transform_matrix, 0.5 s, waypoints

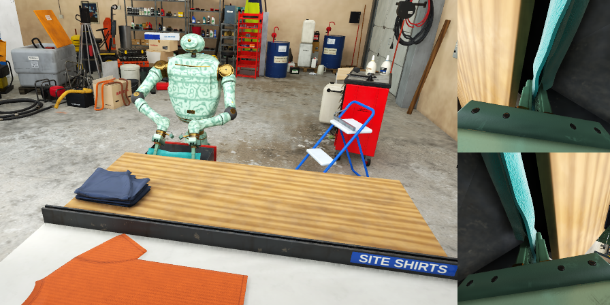R 561 -131 804, 57 -11 -81, 82 -1 57, 9. L 567 122 806, 57 11 -81, -82 0 -58, 8. Base. Camera 2447 598 1697, -91 -12 -40, -15 99 3
right matrix: 0.068 0.818 0.571 0.561 0.994 -0.007 -0.109 -0.131 -0.085 0.575 -0.814 0.804; gripper: 0.009
left matrix: 0.061 -0.817 0.573 0.567 -0.994 0.004 0.112 0.122 -0.094 -0.576 -0.812 0.806; gripper: 0.008
base: 0.000 0.000 0.000

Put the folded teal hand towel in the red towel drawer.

right matrix: 0.059 0.865 0.498 0.486 0.994 -0.007 -0.106 -0.131 -0.088 0.502 -0.860 0.740; gripper: 0.005
left matrix: 0.053 -0.865 0.500 0.493 -0.994 0.003 0.110 0.122 -0.096 -0.502 -0.859 0.740; gripper: 0.006
